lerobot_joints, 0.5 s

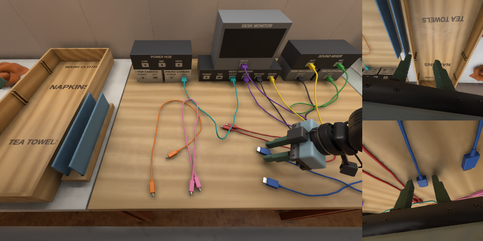R joints 124 80 -107 132 87 -50 -13, 410 -257 19, 22 45 -87, -90 44 0, 38. L joints 137 76 -78 114 98 -100 25, 461 389 235, 26 -7 -96, 26 97 0, 45. Torso joints 339. Base. Head 0 53. Camera 210 0 432, 60 0 -80, 0 -100 0
{"right_j1.pos": 123.6, "right_j2.pos": 79.8, "right_j3.pos": -107.0, "right_j4.pos": 132.5, "right_j5.pos": 86.6, "right_j6.pos": -49.6, "right_j7.pos": -13.1, "right_grip.pos": 34, "left_j1.pos": 137.4, "left_j2.pos": 75.7, "left_j3.pos": -77.6, "left_j4.pos": 113.9, "left_j5.pos": 98.5, "left_j6.pos": -99.5, "left_j7.pos": 24.6, "left_grip.pos": 41, "t1.pos": 339.4, "forward.pos": 0.0, "left.pos": 0.0, "turn_left.pos": 0.0, "pan.pos": 0.1, "tilt.pos": 53.0}

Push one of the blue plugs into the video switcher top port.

{"right_j1.pos": 123.1, "right_j2.pos": 79.7, "right_j3.pos": -107.2, "right_j4.pos": 132.3, "right_j5.pos": 86.2, "right_j6.pos": -49.2, "right_j7.pos": -13.2, "right_grip.pos": 0, "left_j1.pos": 137.4, "left_j2.pos": 75.8, "left_j3.pos": -77.6, "left_j4.pos": 113.9, "left_j5.pos": 98.5, "left_j6.pos": -99.5, "left_j7.pos": 24.7, "left_grip.pos": 41, "t1.pos": 339.4, "forward.pos": 0.3, "left.pos": 0.0, "turn_left.pos": 0.0, "pan.pos": 0.1, "tilt.pos": 52.8}
